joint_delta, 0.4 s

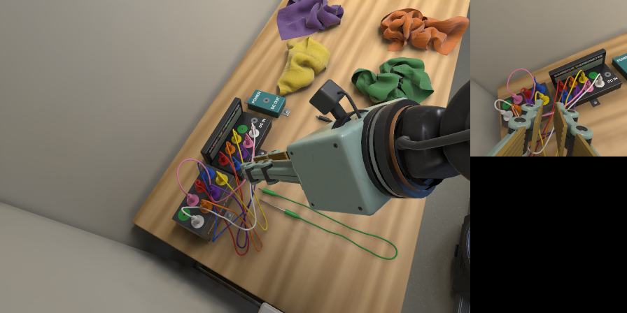R joints -30 45 102 -99 20 -26, 937 382 202, 66 -2 -75, -40 -86 -33, 20. Torso joints 183. Base. Camera 825 552 615, 34 -36 -87, -87 -47 -14

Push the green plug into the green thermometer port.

R493499592196604707500 B500500500
